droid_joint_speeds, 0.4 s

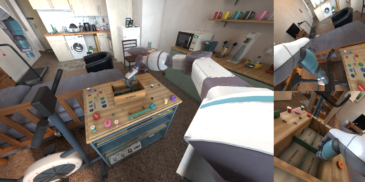R joints 103 68 -93 69 131 -65 -79, 722 -550 81, -1 4 -100, 40 92 3, 0, tips 22 47 152, 29 67 154, 6 66 154. L joints 109 11 -47 83 41 -109 47, 831 -41 491, 0 0 -100, -100 0 0, 119, tips 22 14 152, 30 -130 154, 6 -130 154. Torso joints 469. Camera 180 -62 619, 52 -56 -64, -73 -68 0

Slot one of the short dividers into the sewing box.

[-0.05, -0.02, 0.01, -0.02, 0.01, 0.02, -0.03, 1.00, 0.000, 0.000, 0.000, 0.000, 0.000, 0.000, 0.000, 0.000, 0.000, 0.00, 0.00, 0.00, 0.00, 0.00, 0.00, 0.00, 0.00, 0.000, 0.000, 0.000, 0.000, 0.000, 0.000, 0.000, 0.000, 0.000, 0.000]
